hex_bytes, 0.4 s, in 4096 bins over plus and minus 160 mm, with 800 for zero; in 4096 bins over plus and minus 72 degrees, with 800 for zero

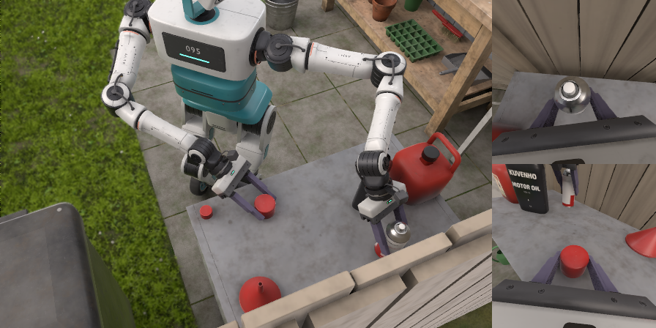R 33 1098 569, 71 56 -42, -51 0 -86, 65. L 381 1050 430, 35 81 -47, -80 0 -59, 65. Camera 1121, -2 83 55, 100 2 0

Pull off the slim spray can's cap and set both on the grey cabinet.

8057FC8017FE7F87FD38F7FC7FE8108008008002E8
